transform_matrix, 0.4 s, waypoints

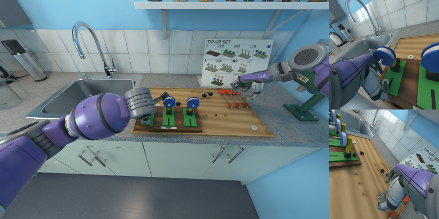R 579 -329 118, 0 0 -100, 82 57 0, 20, tips 17 23 106, 17 72 108, 6 44 74, -10 40 66. L 489 110 48, 13 -13 -98, -71 -70 0, 19, tips 17 -23 107, 17 -71 108, 6 -43 74, -10 -40 66. Base. Head 2 44. Camera 162 3 424, 72 3 -69, 4 -100 0
right matrix: -0.572 0.820 0.004 0.579 0.820 0.572 0.000 -0.329 -0.002 0.003 -1.000 0.118; gripper: 0.020; thumb: 0.017 0.023 0.106; index: 0.017 0.072 0.108; middle: 0.006 0.044 0.074; ring: -0.010 0.040 0.066
left matrix: 0.686 -0.715 0.135 0.489 -0.702 -0.699 -0.133 0.110 0.189 -0.004 -0.982 0.048; gripper: 0.019; thumb: 0.017 -0.023 0.107; index: 0.017 -0.071 0.108; middle: 0.006 -0.043 0.074; ring: -0.010 -0.040 0.066
base: 0.000 0.000 0.000
head: 0.036 0.766

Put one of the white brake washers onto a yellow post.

right gripper: 0.021; index: 0.016 0.072 0.108; ring: -0.010 0.040 0.065
left matrix: 0.688 -0.713 0.134 0.487 -0.699 -0.701 -0.141 0.112 0.195 0.003 -0.981 0.028; index: 0.017 -0.070 0.108
